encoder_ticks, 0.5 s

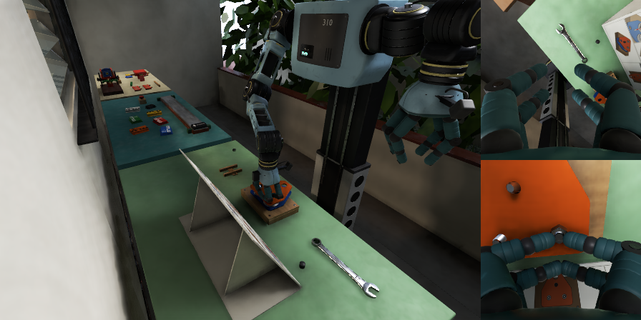R joints 31 -3 -74 70 -150 82 163, 344 78 59, 0 1 -100, 10 100 1, 7, tips 19 -13 108, 19 10 109, -19 6 107, -19 -5 107. L joints 74 121 -72 136 -81 87 -21, 260 429 382, 0 0 -100, 79 -61 0, 30, tips 19 23 131, 19 -23 131, -19 -23 131, -19 23 131. Torso joints 934. Base. Camera 746 645 620, -41 -76 -50, -88 48 -2
2403,2018,1205,2842,337,2984,3906,7,19,-13,108,19,10,109,-19,6,107,-19,-5,107,2894,3424,1233,3597,1123,3043,1807,30,19,23,131,19,-23,131,-19,-23,131,-19,23,131,934,0,0,2048

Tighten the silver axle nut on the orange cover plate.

2402,2017,1204,2842,335,2984,3908,20,19,-19,108,19,19,109,-19,17,108,-19,-17,108,2894,3424,1233,3597,1123,3043,1808,30,19,23,131,19,-23,131,-19,-23,131,-19,22,131,934,0,0,2048
